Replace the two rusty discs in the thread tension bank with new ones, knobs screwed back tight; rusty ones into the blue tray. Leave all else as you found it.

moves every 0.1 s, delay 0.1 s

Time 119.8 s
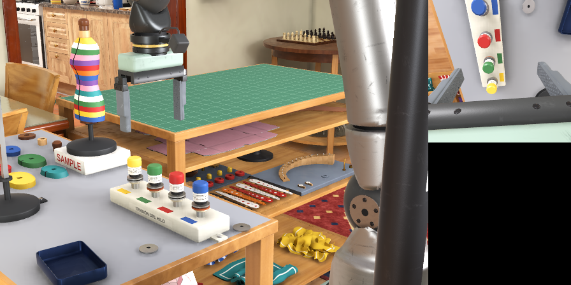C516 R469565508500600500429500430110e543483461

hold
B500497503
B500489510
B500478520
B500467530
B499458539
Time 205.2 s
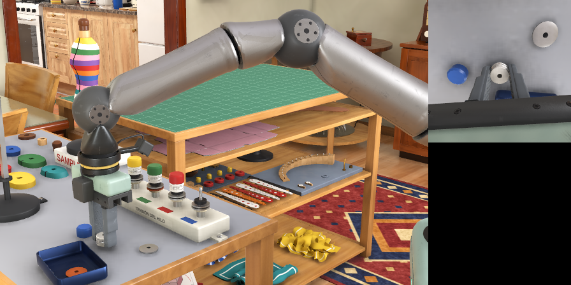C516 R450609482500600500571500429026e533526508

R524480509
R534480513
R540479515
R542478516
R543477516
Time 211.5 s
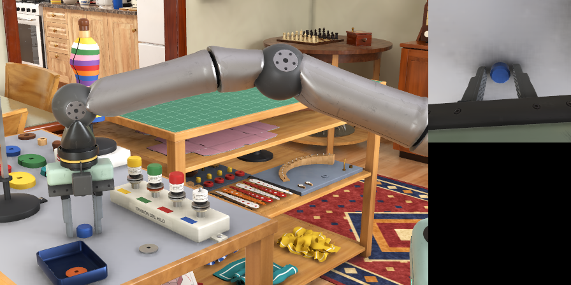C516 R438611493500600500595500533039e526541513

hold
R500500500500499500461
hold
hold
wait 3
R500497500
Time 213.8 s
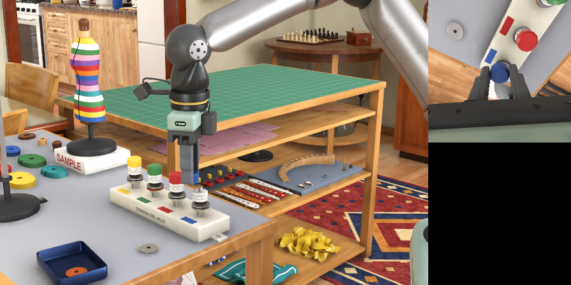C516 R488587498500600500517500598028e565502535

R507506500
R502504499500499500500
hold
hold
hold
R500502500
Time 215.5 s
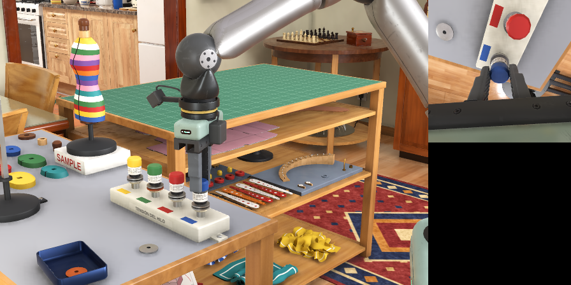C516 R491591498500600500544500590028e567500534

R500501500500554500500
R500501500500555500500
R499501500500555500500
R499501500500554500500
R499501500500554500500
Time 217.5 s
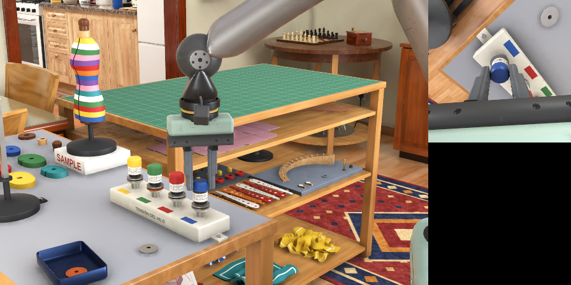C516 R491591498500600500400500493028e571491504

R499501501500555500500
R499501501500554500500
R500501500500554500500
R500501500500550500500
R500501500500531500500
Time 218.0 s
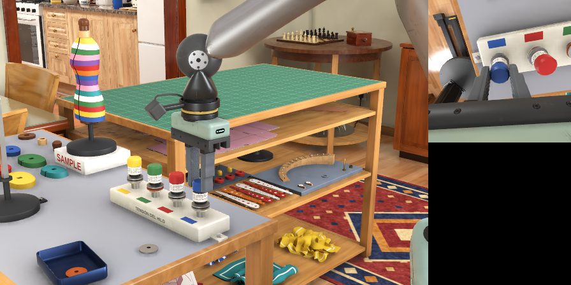C516 R491591498500600500444500583028e571491499

R500501500500511500500
hold
hold
R500501500500500500510
R500501500500500500509
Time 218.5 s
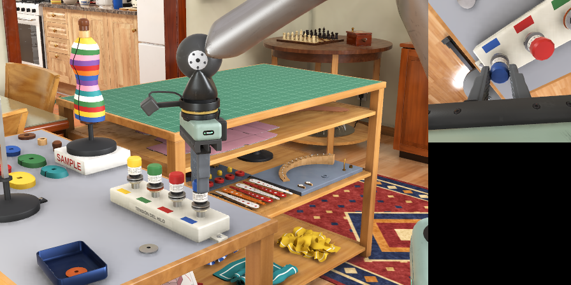C516 R491591498500600500470500595028e571491497

hold
hold
R500499500500496500500
R500499500500477500500
R500500500500457500500
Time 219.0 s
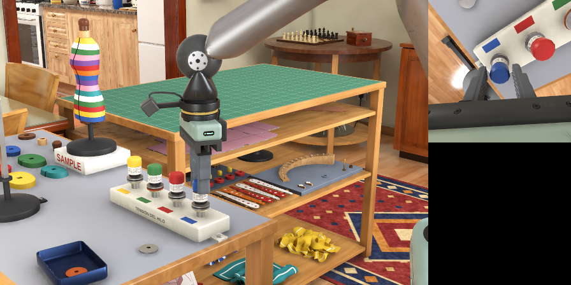C516 R491591498500600500468500595037e571491497

R500500500500448500500
R500500500500446500500
R500500500500447500500e499501512
R500500501500447500500
R500500501500447500500
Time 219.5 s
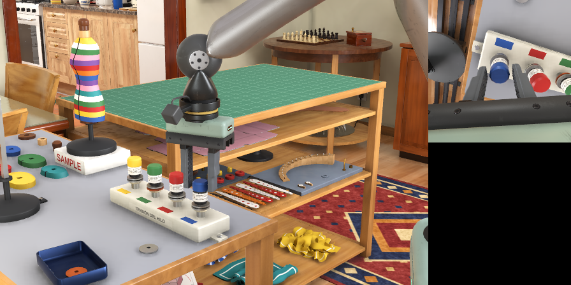C516 R491591498500600500404500530037e571491502

R500500499500447500500
R500501499500446499500
R500500500500447500500
R500500500500447500500
R500500500500447500500
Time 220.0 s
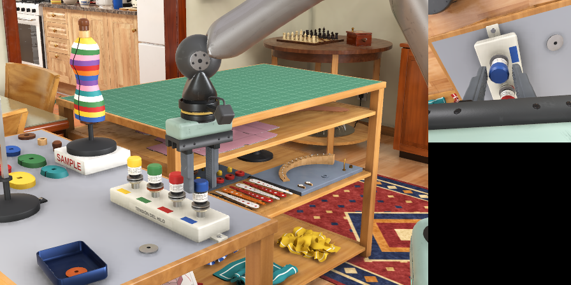C516 R490591498500600500425500433037e571491507

R499500500500447500500
R500500500500447500500
R500500500500447500500e499503514
R500500500500447500500
R500500501500447500500
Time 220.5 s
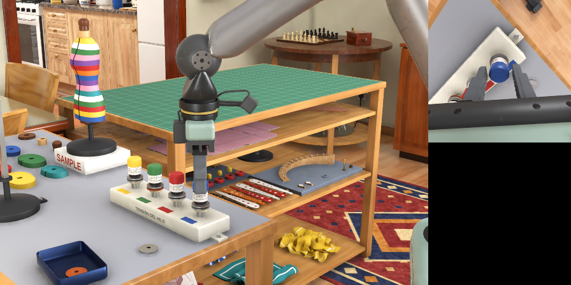C516 R490591498500600500518500402037e570492513

R500500500500446500500
R500500500500447500500
R500500500500447500500
R500500500500447500500
R500500500500447500500e498506517
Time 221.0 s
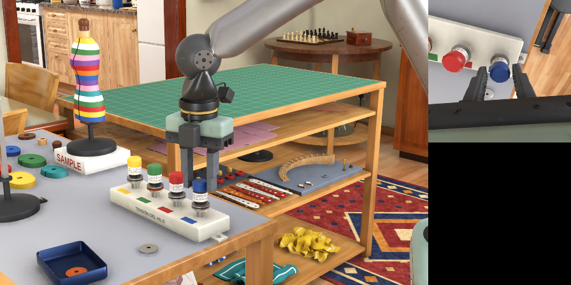C516 R490591498500600500594500465037e570494520

R500500500500447500500
R500501500500447500500
R500501500500447500500
R500500500500447500500
R500500500500447500500
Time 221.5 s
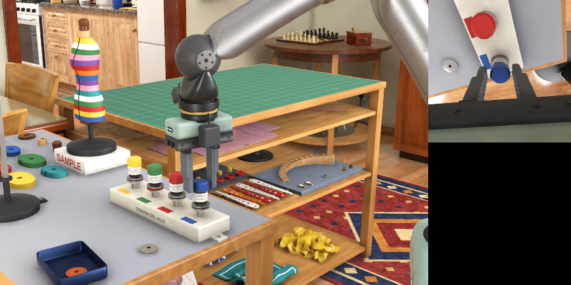C516 R491591498500600500578500562037e568498529

R500500500500450500500
R500500500500469500500
hold
hold
R500500501499500500463
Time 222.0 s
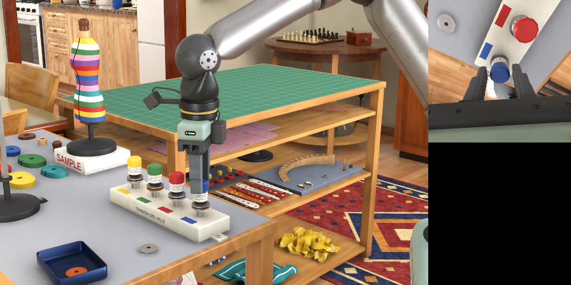C516 R491591498500600501521499598037e567501535

hold
R500500500
hold
R500500500500504500500
R500500500500523500500
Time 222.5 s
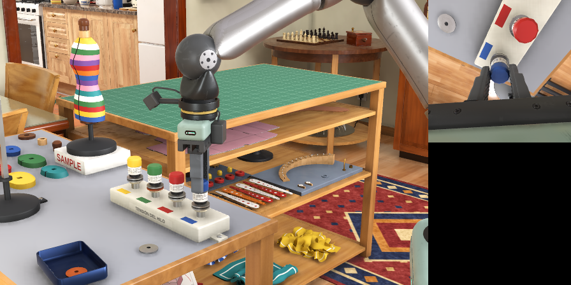C516 R491591498500600500522500598027e567501536

R500500500500543500500e503492487
R500500500500552500500
R500500500500553500500
R500500500500553500500
R500500500501553500500
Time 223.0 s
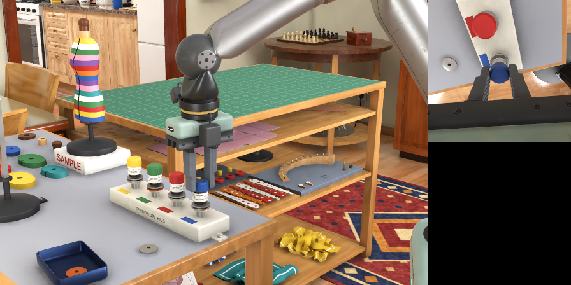C516 R491591498500600500588500548027e568497528

R499500500501553500500
R499500500500553500500
R499500500500553500500
R499500500500553500500
R499500500500554500500
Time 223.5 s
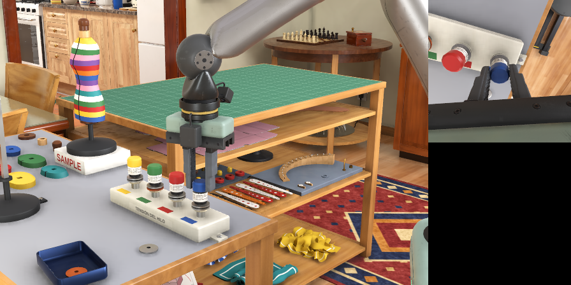C516 R491591498500600500586500450027e570494519

R499500500500554500500
R499500500500553500500e500498491
R499500500500553500500
R499500500500553500500
R499500500500553500500
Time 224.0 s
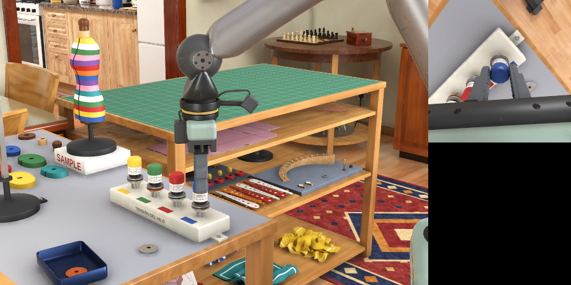C516 R491591498500600500501500400027e570492512

R499500500500553500500
R499500500500553500500
R499500500500553500500
R499500500500553500500
R499500501500553500500
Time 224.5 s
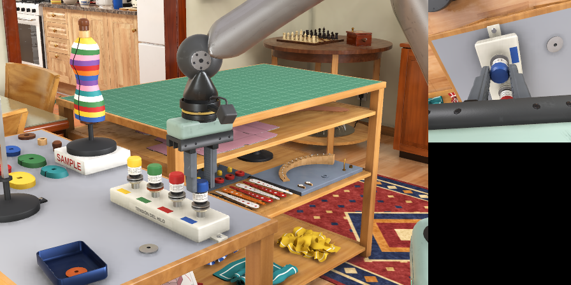C516 R491591498500600500415500447027e571491506

R499500501500553499500
R499500501500553499500
R499500501500553500500e500500494
R499500501500553500500
R499500501500554500500
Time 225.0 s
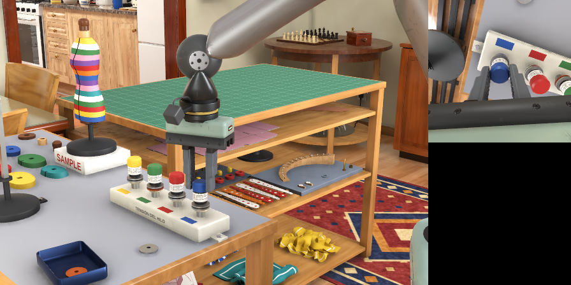C516 R491591498500600500411500545027e571491502

R500500500500554500500
R500499500500549499500
R500499500500530499500
R500499500500510500500
hold
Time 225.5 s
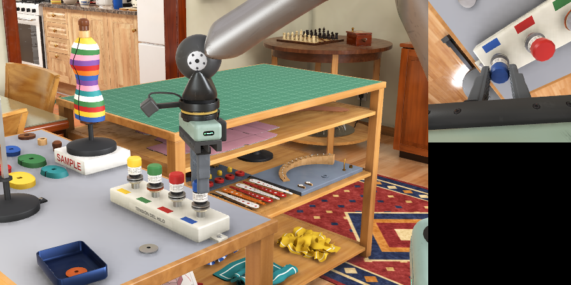C516 R491591498500600500469500595027e571491497

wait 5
R500498500500500500510
hold
hold
hold
R500501500500488500500
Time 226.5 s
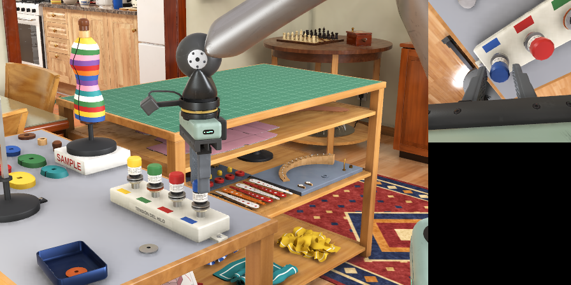C516 R491591498500600500469500595037e571491497

R500501500500466500500
R500500500500451500500
R500500500500447500500
R500500500500447500500
R500500500500447500500
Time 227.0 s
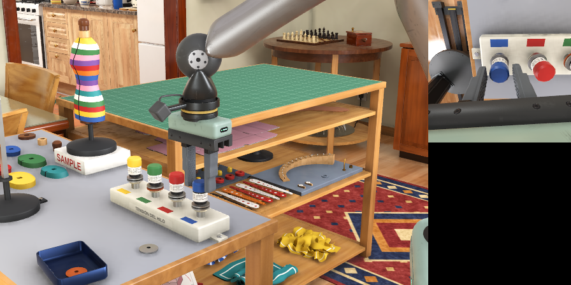C516 R491591498500600500418500557037e571491500

R500500500500447500500e499501512
R500500500500447500500
R500500500500446500500
R500500500500446500500
R500500500500447499500
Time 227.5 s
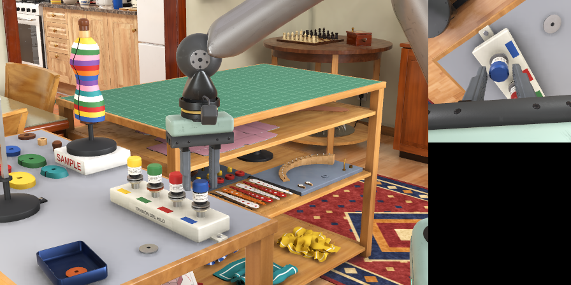C516 R490591498500600500409500459037e571491506

R500500500500447500500
R500500500500447500500
R500500500500447500500
R500500500500447500500
R501500500500447500500
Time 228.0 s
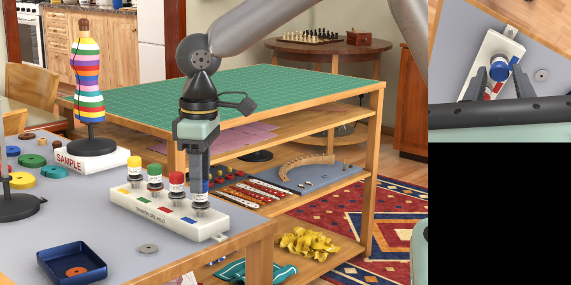C516 R490591498500600500488500401037e571492510

R500501500500446500500e498503514
R500500500500447500500
R500500501500447500500
R500500500500447500500
R499500500500447500500
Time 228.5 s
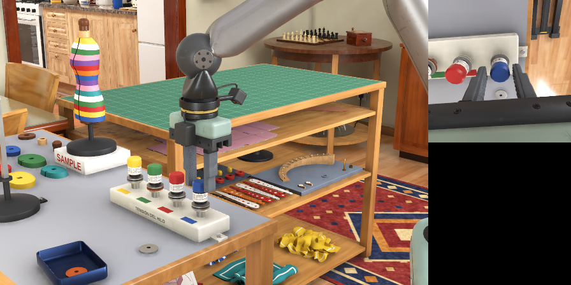C516 R491591498500600500579500438037e570493517

R500500500500447500500
R500500500500447500500e498506517
R500500500500447500500
R500500500500447500500
R500500500500447500500
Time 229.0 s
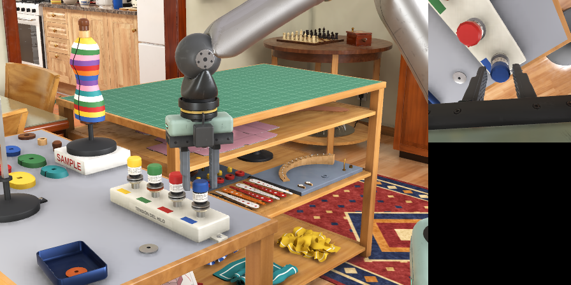C516 R490591498500600500594500535037e569496526

R500500500500447500500
R500500500500446500500
R500501500500459500500e497510518
R500501500500481500500
hold
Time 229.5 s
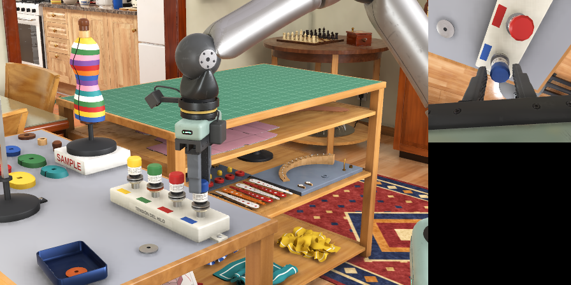C516 R490591498500600500525500597037e567501535

hold
R500500500499501500463
hold
R500500500500500500500
hold
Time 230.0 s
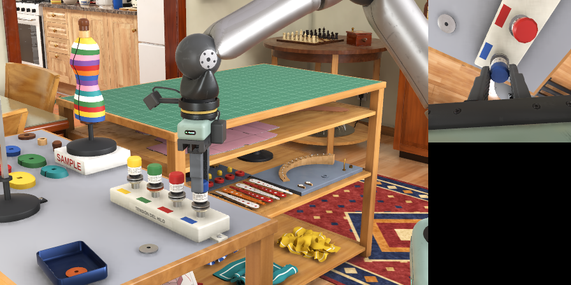C516 R491591498500600500522500598027e567501536

R500500500500512500500
R500500500500534500500
R500500500500549500500
R500500500500553500500
R500500500500553500500
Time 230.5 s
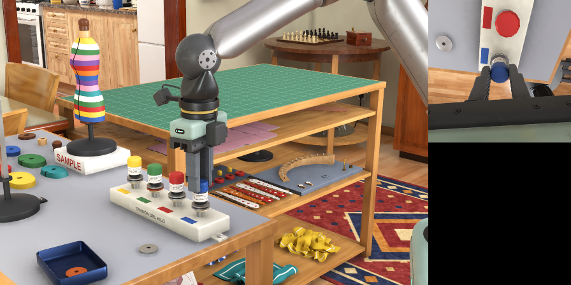C516 R491591498500600500562500579026e568499531

R500500499500553500500
R500500499501553500500
R499500499501553500500
R499500499500553500500
R499500499500553500500
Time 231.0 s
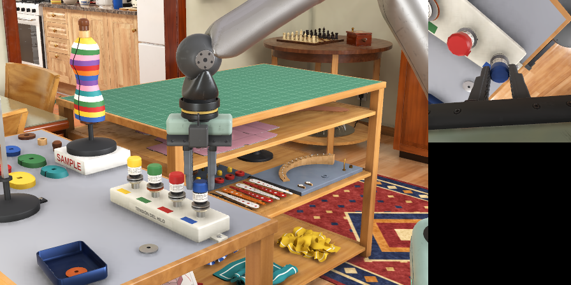C516 R491591498500600500599500488026e569494521

R499500499500553500500
R499500499500553500500
R499500500500553500500
R499500500500553500500e500498492
R499499500500553500500
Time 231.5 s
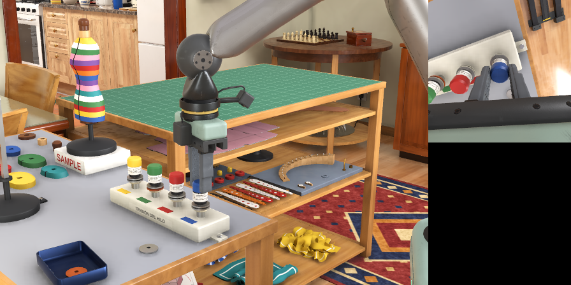C516 R491591498500600500541500409026e570492513

R499499500500554500500
R499499500500554500500
R499499500500553500500
R499499500500553500500
R499499500500553500500
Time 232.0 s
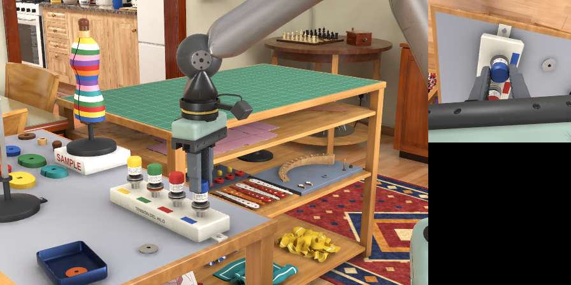C516 R491591498500600500443500418026e571491508

R499499500500553500500
R499499500500553500500
R499499501500554500500
R499499501500553499500
R499499501500553499500
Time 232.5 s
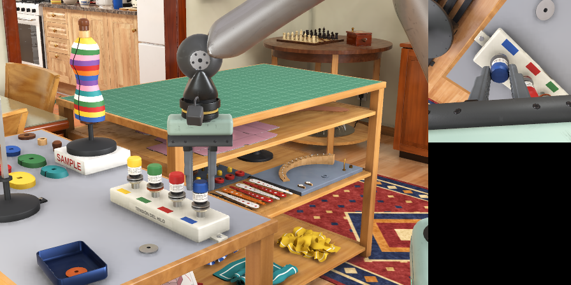C516 R491591498500600500400500506026e571491502

R499499500500554499500e499501494
R500499500500553499500
R500499500500553500500
R500499500500541500500
R500499500500519499500
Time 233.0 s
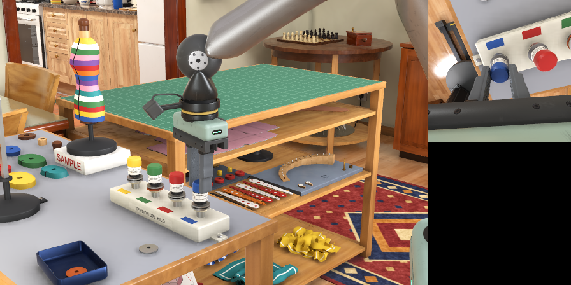C516 R491591498500600500454500589026e571491498

hold
R500499500500500500500
hold
hold
R500499500500500500510
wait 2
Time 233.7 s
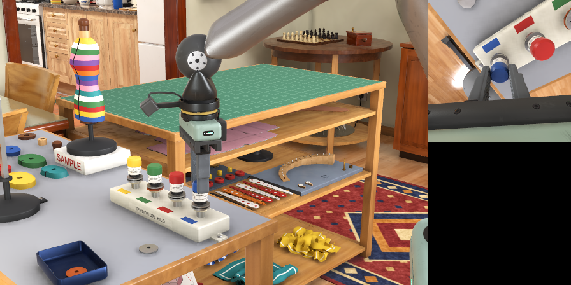C516 R490591498500600500469500595036e571491497

hold
R500500500500488500500
R500500500500466500500
R500500500500451500500
R500500500500447500500
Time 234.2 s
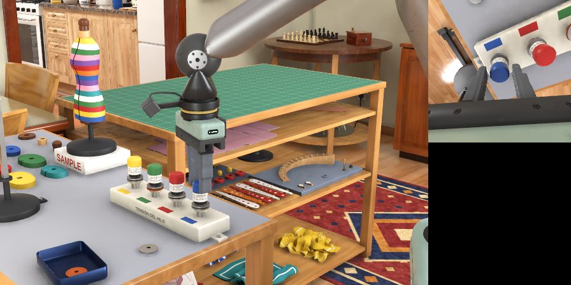C516 R490591498500600500447500585036e571491498

R500500500500447500500
R500500500500447500500
R500500500500447500500
R500501500500447500500
R500501500500447499500e499501512
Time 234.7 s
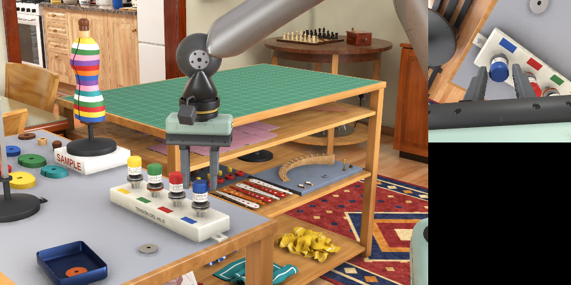C516 R490591498500600500400500499036e571491503

R500500500500446499500
R500499500500447500500
R500500500500447500500
R500500500500447500500
R500500500500447500500
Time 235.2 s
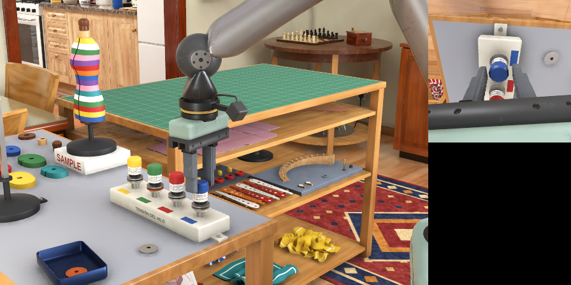C516 R491591498500600500449500414036e571492508

R501500500500447500500
R500500500500446499500
R500500500500447500500
R500500500500447500500e499503515
R500500500500447500500
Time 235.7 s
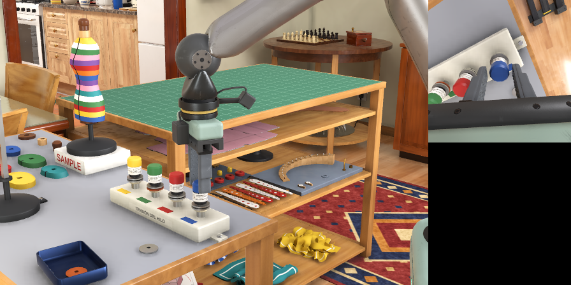C516 R491591498500600500547500412036e570492514

R499500500500447500500
R500500500500447500500
R500500500500447500500
R500501500500447500500
R500500500500446500500
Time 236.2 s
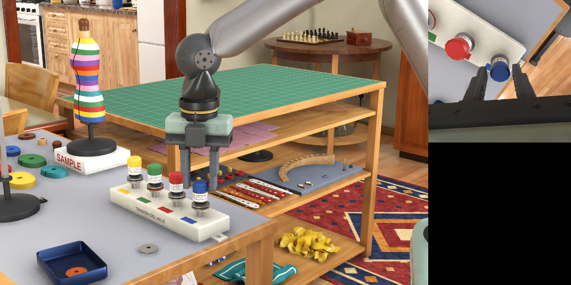C516 R491591498500600500600500495036e569495522

R500500501500446500500
R500500500500447500500e497509520
R500500500500447500500
R500500501500447500500
R500500500500459500500
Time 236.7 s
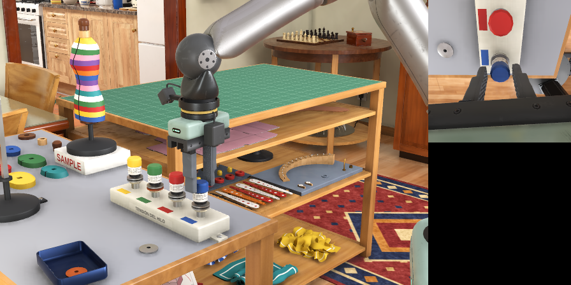C516 R490591498500600500555500583036e568499531

R500500499500481500500
R500500499
hold
R500501501500501500463
R500500500
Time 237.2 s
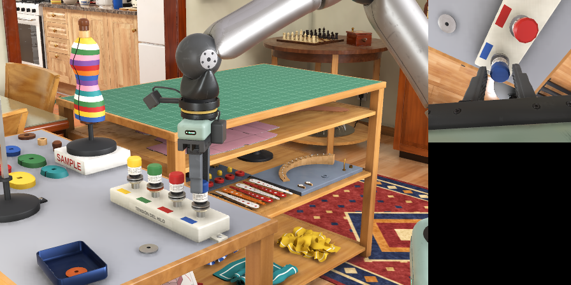C516 R490591498500600500521500598036e567501535

hold
hold
R500500500499512500500
R500500500499534500500
R500500500500548500500
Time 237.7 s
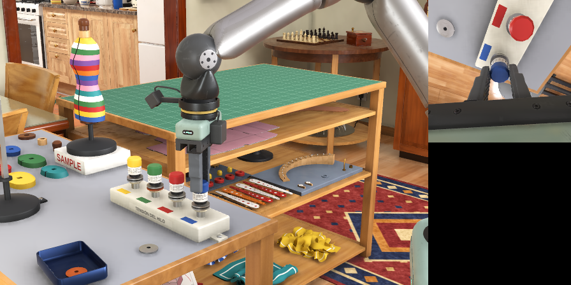C516 R491591498500600500536500593028e567500534

R500500499500552500500
R500500499500553500500
R500500499500554500500
R500500499500553500500
R500500499500553500500
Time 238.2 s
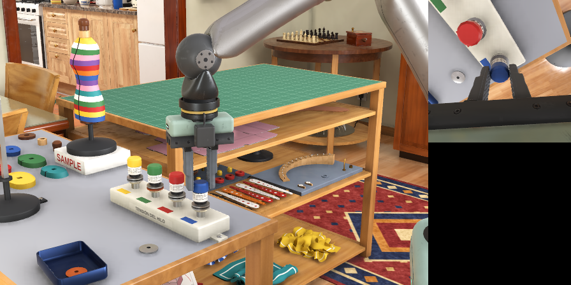C516 R491591498500600500598500518028e569495524

R499500499500553500500
R499500499500553500500
R499500499500553500500e501497490
R499500499500553500500
R499500499500553500500
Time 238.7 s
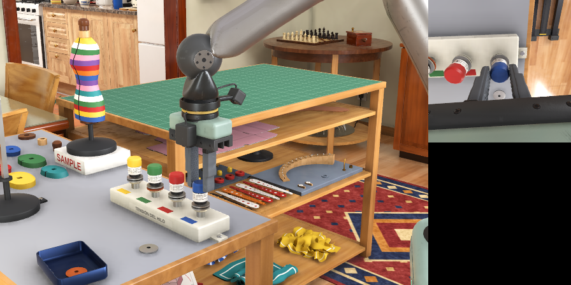C516 R491591498500600500567500426028e570493516

R499500499500553500500
R499500500500553500500
R498500500500553500500
R498500500500554500500
R498499500500554500500
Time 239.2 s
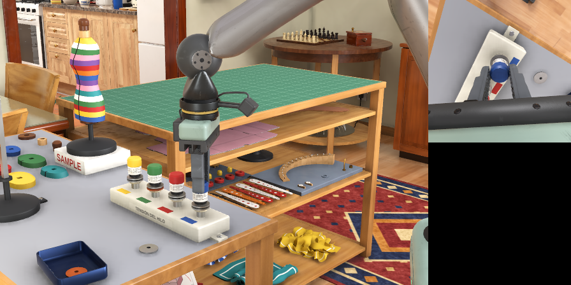C516 R491591498500600500471500404028e571492510

R499499500500553500500
R499499500500553500500
R499499500500553500500
R499499501501553500500
R499499501501553500500
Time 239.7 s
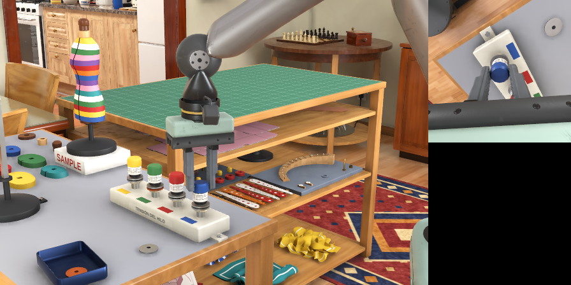C516 R491591498500600500403500476028e571491504

R499499501500553500500e500500495
R499499501500553500500
R499499501500554500500
R500499501500553500500
R500499500500553500500
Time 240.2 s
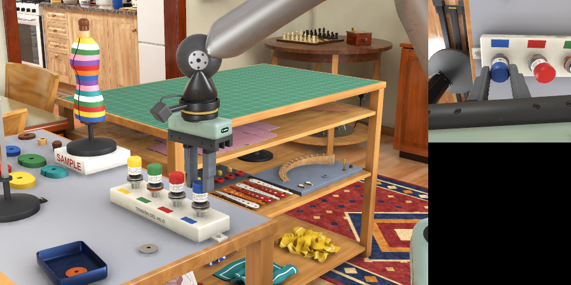C516 R491591498500600500429500571028e571491500

R500499500500541500500
R500499500500520499500
hold
R500499500500500500500
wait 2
R500499500500500500510
